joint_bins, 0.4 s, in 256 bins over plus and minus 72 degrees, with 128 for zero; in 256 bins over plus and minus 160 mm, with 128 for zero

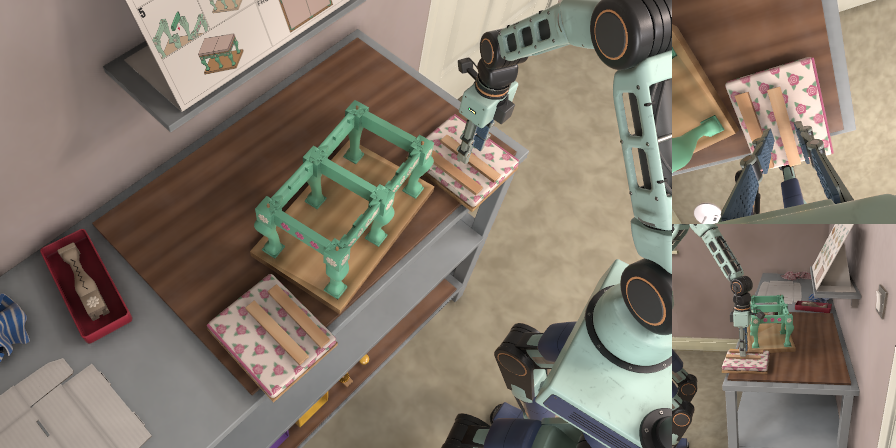R joints 31 39 -4 104 5 38 -27, 438 -273 866, 0 1 -100, -19 -98 -1, 38. Torso joints 369. Base. Camera 204 609 1966, 28 -44 -85, -82 -57 2

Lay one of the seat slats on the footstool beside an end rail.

129 130 128 128 128 126 127 70 128 128 128 128
